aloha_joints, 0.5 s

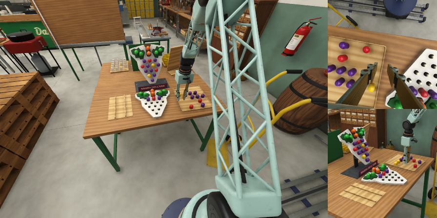R joints 11 46 98 1 35 -12, 832 -147 915, 2 1 -100, 0 100 1, 40. Torso joints 158. Camera 60 191 1591, 69 -17 -70, -23 -97 0
[0.187, 0.800, 1.712, 0.023, 0.617, -0.206, 0.23, 0.158]

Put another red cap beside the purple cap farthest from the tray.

[0.294, 0.786, 1.790, 0.002, 0.564, -0.296, 0.23, 0.158]
